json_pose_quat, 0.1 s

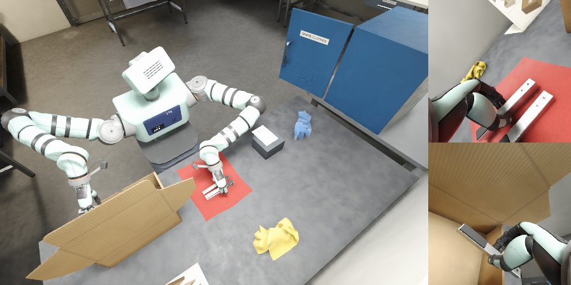R 383 -386 195, 0 0 -100, 89 -45 0, 12, tips 12 25 104, 17 48 105, 3 50 105. L 510 59 24, 0 0 -100, -100 5 0, 18, tips 12 -22 104, 18 -52 105, 4 -52 105. Base. Camera 884 -138 925, -54 28 -79, 54 84 -7
{"right": {"position": [0.383, -0.386, 0.195], "rotation": [0.001, -0.852, -0.523, 0.001], "gripper": 0.012, "thumb": [0.012, 0.025, 0.104], "index": [0.017, 0.048, 0.105], "middle": [0.003, 0.050, 0.105]}, "left": {"position": [0.510, 0.059, 0.024], "rotation": [0.002, 0.688, -0.725, -0.002], "gripper": 0.018, "thumb": [0.012, -0.022, 0.104], "index": [0.018, -0.052, 0.105], "middle": [0.004, -0.052, 0.105]}, "base": [0.000, 0.000, 0.000]}

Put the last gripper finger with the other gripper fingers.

{"right": {"gripper": 0.000, "thumb": [0.013, 0.045, 0.097], "index": [0.017, 0.035, 0.099], "middle": [0.003, 0.043, 0.102]}, "left": {"position": [0.510, 0.058, 0.025], "gripper": 0.024, "thumb": [0.012, -0.020, 0.104], "index": [0.018, -0.057, 0.105], "middle": [0.004, -0.057, 0.105]}}
